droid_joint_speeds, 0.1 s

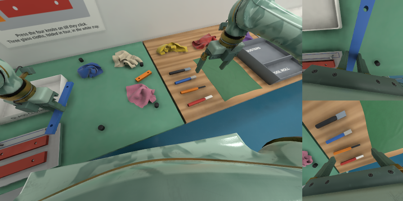R joints 80 66 -64 112 128 -124 87, 457 -340 942, 0 0 -100, 0 -100 0, 110. L joints 60 75 -52 128 120 -115 81, 385 337 902, 1 0 -100, -12 -99 0, 25. Torso joints 267. Base. Head -10 62. Camera 159 -11 1282, 46 -8 -88, -17 -99 0

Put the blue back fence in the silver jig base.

[0.00, 0.00, 0.00, 0.00, 0.00, 0.00, 0.00, 0.00, -0.23, 0.38, 0.14, -0.01, -0.06, 0.35, -1.11, 1.00, 0.000, 0.000, 0.000, 0.00, 0.00, 0.00]
